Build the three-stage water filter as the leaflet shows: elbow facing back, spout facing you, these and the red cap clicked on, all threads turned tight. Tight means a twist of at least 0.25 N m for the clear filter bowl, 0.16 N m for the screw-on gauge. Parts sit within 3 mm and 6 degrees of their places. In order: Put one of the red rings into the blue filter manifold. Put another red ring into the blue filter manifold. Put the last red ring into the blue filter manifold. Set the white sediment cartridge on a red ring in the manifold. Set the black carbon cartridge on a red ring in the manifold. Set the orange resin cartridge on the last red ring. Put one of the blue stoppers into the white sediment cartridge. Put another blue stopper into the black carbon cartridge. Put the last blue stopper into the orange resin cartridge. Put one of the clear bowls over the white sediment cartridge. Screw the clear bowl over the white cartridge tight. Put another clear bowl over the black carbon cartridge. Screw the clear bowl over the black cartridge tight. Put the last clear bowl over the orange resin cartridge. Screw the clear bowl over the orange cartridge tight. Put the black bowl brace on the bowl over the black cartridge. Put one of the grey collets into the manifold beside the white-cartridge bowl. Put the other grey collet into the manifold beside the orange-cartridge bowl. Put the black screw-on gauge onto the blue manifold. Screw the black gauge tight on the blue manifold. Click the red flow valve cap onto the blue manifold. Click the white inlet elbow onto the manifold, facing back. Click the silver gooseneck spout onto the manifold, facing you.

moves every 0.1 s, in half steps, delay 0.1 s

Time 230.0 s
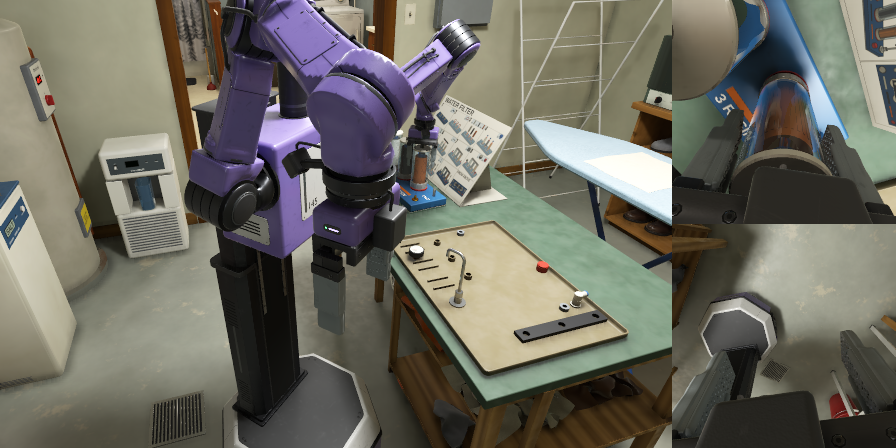C530 R506582348500600500448500415094e473519425 L570653605500600500598500481068e572546540

L500498500500348500500
L500500500500350500500e514516489
L500500500500350500500
L500500500500350500500e510514490
L500500500500358500500
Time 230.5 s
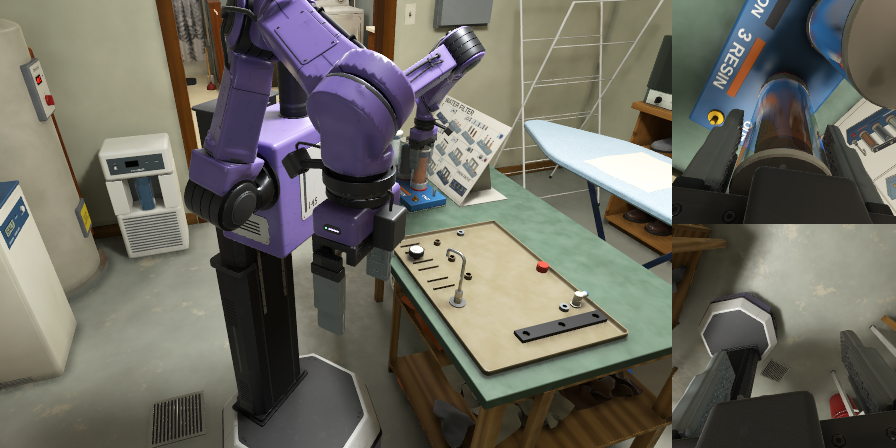C530 R506582348500600500448500415094e473519425 L570653605500600500563500578068e575549538

L500500500500398500500
L500500500500444500500
hold
hold
hold
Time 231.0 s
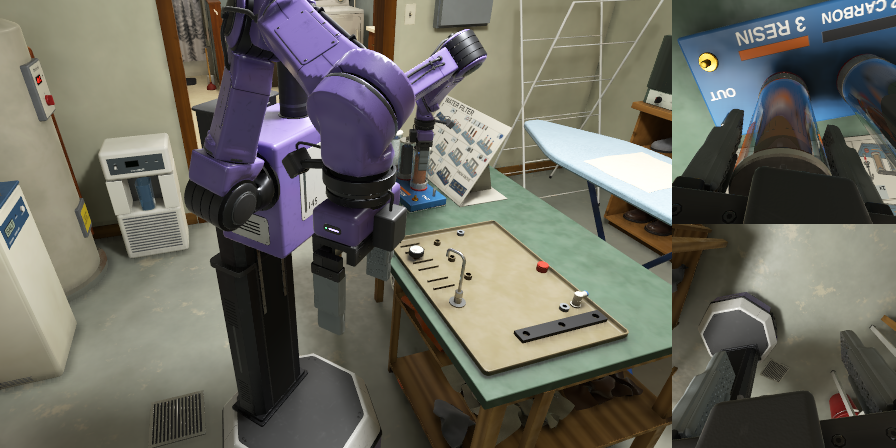C530 R506582348500600500448500415094e473519425 L570653605500600500501500600068e576550537

hold
L500500500500502500487
L500500500500512500500
L500500500500552500500e500500500
L500500500500596500500
L500500500500630500500e495492503
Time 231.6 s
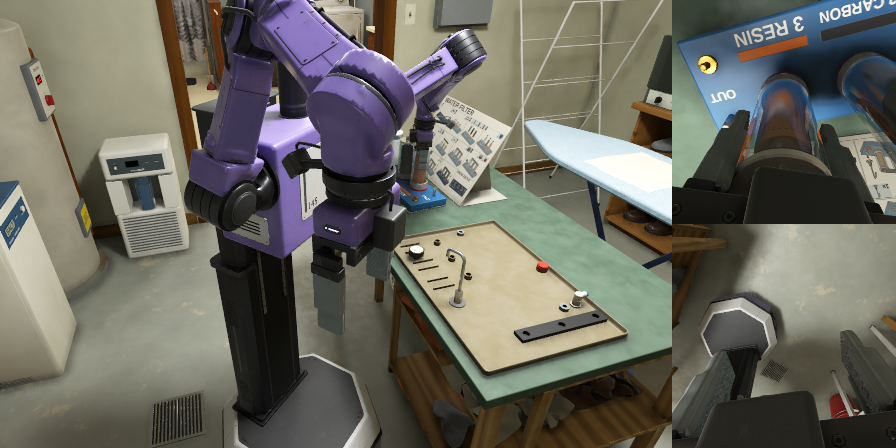C530 R506582348500600500448500415094e473519425 L570653605500600500516500599058e576550537

L500500500500642500500
L500500500500648500500e491488508
L500500500500648500500
L500500500500648500500e490488510
L500500500500648500500
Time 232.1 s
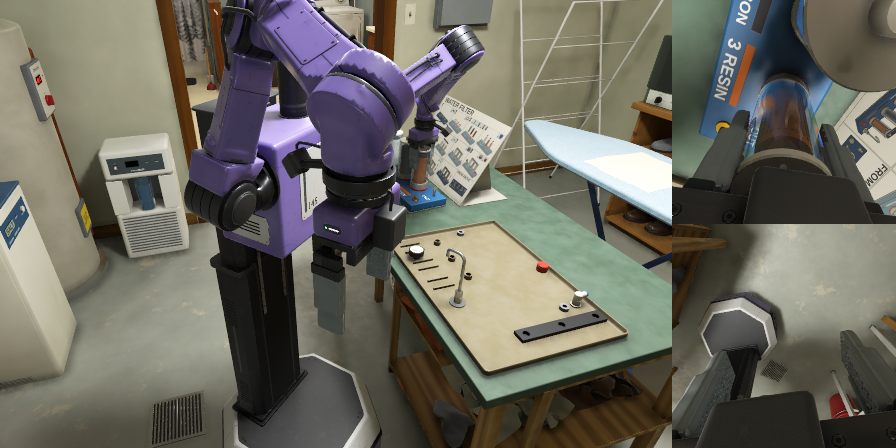C530 R506582348500600500448500415094e473519425 L570653605500600500588500547058e574548538

L500500500500650500500e486486511
L500500500500650500500
L500500500500650500500e484484513
L500500500500648500500
L500500500500648500500
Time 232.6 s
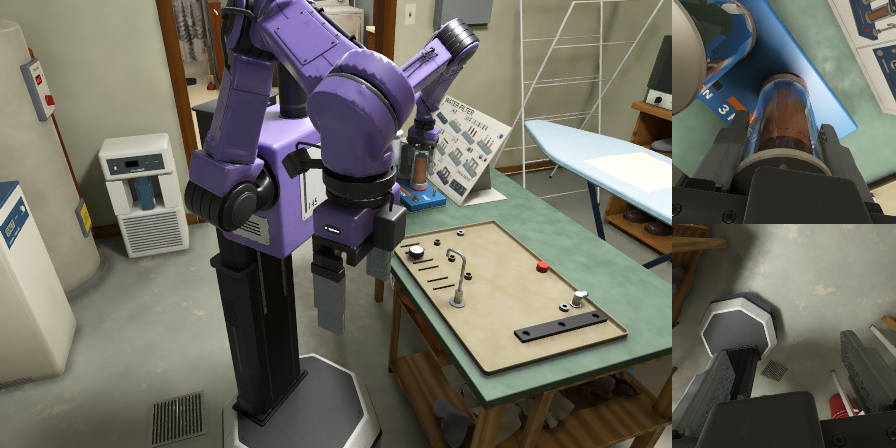C530 R506582348500600500448500415094e473519425 L570653605500600500583500445058e571544541

L500500500500648500500e477480519
L500500500500650500500
L500500500500650500500
L500500500500650500500e470478525
L500500500500648500500
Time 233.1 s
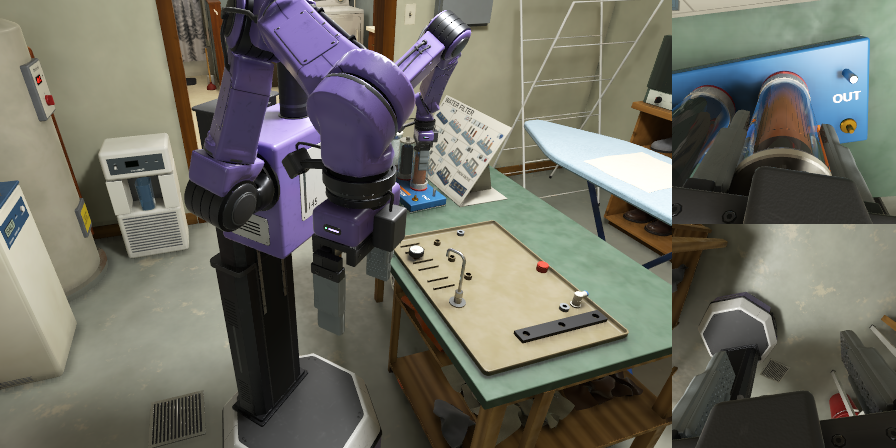C530 R506582348500600500448500415094e473519425 L570653605500600500491500400058e566540545

L500500500500648500500
L500500500500648500500e461476531
L500500500500648500500
L500500498498640500500
L500500498498602500500
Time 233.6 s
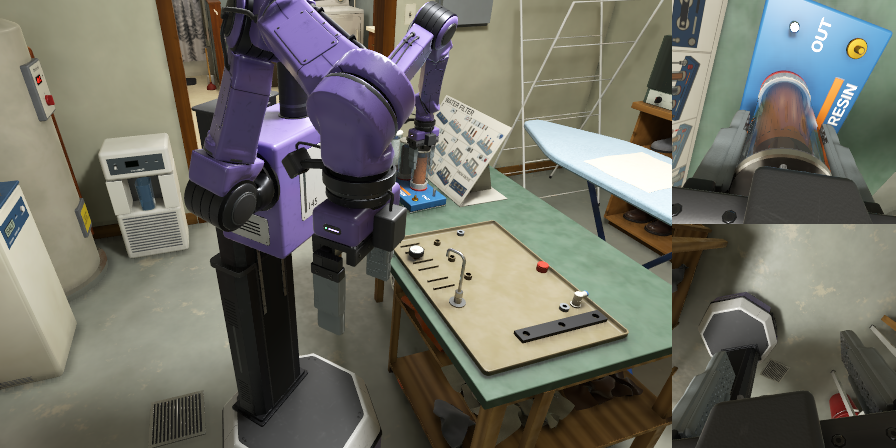C530 R506582348500600500448500415094e473519425 L570653605500600501408500460058e559535551

hold
hold
hold
hold
hold
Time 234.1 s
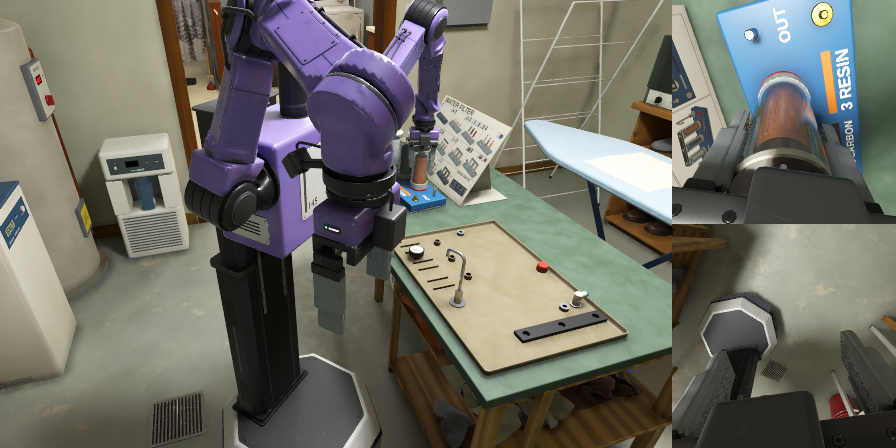C530 R506582348500600500448500415094e473519425 L570654605500600500400500504058e554533555

L500500500500498500510
L500500500500488500500e507504494
L500500500500448500500
L500498500500404498500e534514475
L500498500500370498500
L500500500500354500500
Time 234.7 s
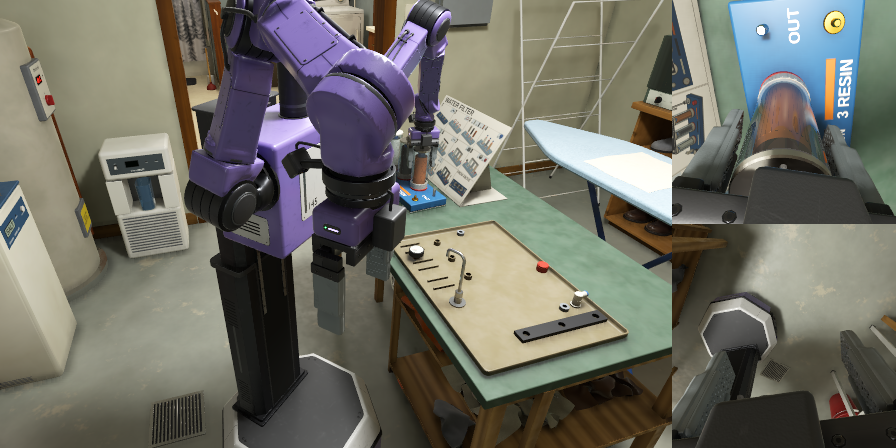C530 R506582348500600500448500415094e473519425 L570653605500600500404500471068e559535551

L500500500498350500500
L500500500498350500500e539526469
L500500500500350500500
L500500500500350500500
L500500500500350500500e530524475
